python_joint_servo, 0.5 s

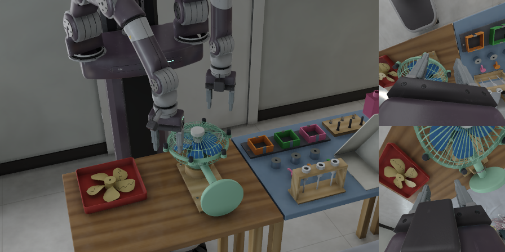R joints -22 28 49 60 0 43 -129, 477 -24 932, 0 0 -100, 50 87 0, 62. L joints 4 33 5 140 11 3 -44, 316 203 935, -1 -1 -100, 49 87 -1, 62. Torso joints 766. Base. Camera 1607 -294 1792, -79 24 -56, 30 95 -3
right.servo_j([-0.377, 0.487, 0.858, 1.050, 0.000, 0.744, -2.246])
right.gripper.move(0.062)
left.servo_j([0.063, 0.568, 0.085, 2.447, 0.200, 0.048, -0.770])
left.gripper.move(0.062)
torso.move(0.766)
base.move(0.000, 0.000, 0.000)

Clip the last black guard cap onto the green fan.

right.servo_j([-0.265, 0.304, 0.924, 1.212, -0.006, 0.707, -2.353])
left.servo_j([0.256, 0.554, -0.003, 2.461, -0.020, 0.137, -0.743])
